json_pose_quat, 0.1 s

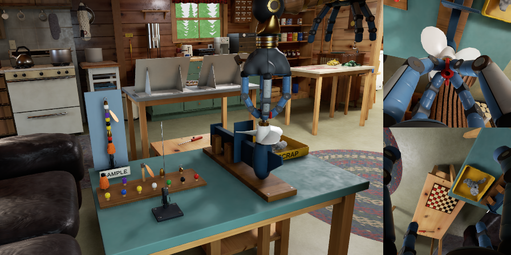R 718 53 423, 0 0 -100, 0 100 0, 195, tips 0 -110 179, 109 0 179, 0 109 179, -109 0 179. L 445 390 228, 0 0 -100, 99 -17 0, 17, tips 0 18 178, 18 0 179, 0 -19 179, -19 0 178. Camera -388 605 439, 96 0 -29, -2 -100 -3
{"right": {"position": [0.718, 0.053, 0.423], "rotation": [0.001, 0.000, -1.000, 0.001], "gripper": 0.195, "thumb": [0.000, -0.110, 0.179], "index": [0.109, 0.000, 0.179], "middle": [0.000, 0.109, 0.179], "ring": [-0.109, 0.000, 0.179]}, "left": {"position": [0.445, 0.390, 0.228], "rotation": [0.001, -0.765, -0.644, 0.001], "gripper": 0.017, "thumb": [0.000, 0.018, 0.178], "index": [0.018, 0.000, 0.179], "middle": [0.000, -0.019, 0.179], "ring": [-0.019, 0.000, 0.178]}}

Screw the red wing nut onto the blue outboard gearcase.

{"right": {"position": [0.717, 0.053, 0.423], "rotation": [0.000, 0.000, -1.000, 0.001]}, "left": {"position": [0.446, 0.390, 0.224], "gripper": 0.002, "thumb": [0.000, 0.006, 0.171], "index": [-0.002, 0.000, 0.167], "middle": [0.001, 0.000, 0.168], "ring": [-0.002, -0.001, 0.168]}}
